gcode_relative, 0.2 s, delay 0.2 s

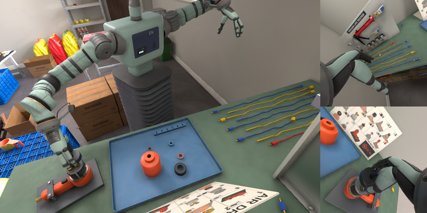R 384 -600 161, 1 0 -100, 97 -25 1, 48, tips 13 9 105, 20 70 106, 5 69 105. L 455 233 362, 0 0 -100, -100 0 0, 81, tips 13 10 103, 18 -89 104, 3 -90 105. Base. Camera 845 -544 609, -61 47 -64, 67 73 -10

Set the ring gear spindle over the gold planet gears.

T1 G91 G1 X0.0 Y-0.4 Z-2.3 A0.0 B0.0 C0.0 S33.3
T2 G91 G1 X0.4 Y0.0 Z-0.1
